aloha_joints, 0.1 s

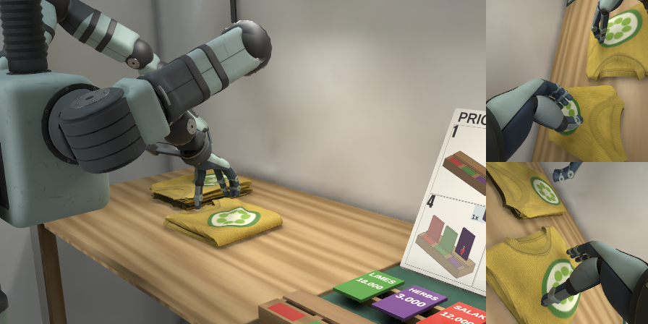R joints 110 0 72 112 71 27 9, 437 57 68, 3 1 -100, 97 22 3, 81, tips 12 -11 103, 18 88 105, 3 89 105, -11 90 102. L joints 144 32 14 104 14 -22 -61, 512 248 122, -14 13 -98, -75 64 19, 32, tips 13 -17 104, 18 -62 105, 3 -61 105, -10 -62 102. Torso joints 672. Base. Camera -329 -1055 465, 59 77 -23, 79 -62 -5
[2.507, 0.553, 0.239, 1.819, 0.243, -0.389, -1.066, 0.40, 0.013, -0.017, 0.104, 0.018, -0.062, 0.105, 0.003, -0.061, 0.105, -0.010, -0.062, 0.102, 1.917, -0.004, 1.249, 1.951, 1.244, 0.467, 0.164, 1.00, 0.012, -0.011, 0.103, 0.018, 0.088, 0.105, 0.003, 0.089, 0.105, -0.011, 0.090, 0.102, 0.672, 0.000, 0.000, 0.000]

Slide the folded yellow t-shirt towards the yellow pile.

[2.537, 0.580, 0.228, 1.848, 0.268, -0.339, -1.002, 0.40, 0.013, -0.016, 0.104, 0.018, -0.062, 0.105, 0.004, -0.062, 0.105, -0.010, -0.062, 0.102, 1.954, -0.055, 1.188, 1.899, 1.231, 0.406, 0.255, 1.00, 0.012, -0.011, 0.103, 0.018, 0.089, 0.105, 0.004, 0.090, 0.105, -0.011, 0.090, 0.102, 0.672, 0.000, 0.000, 0.000]
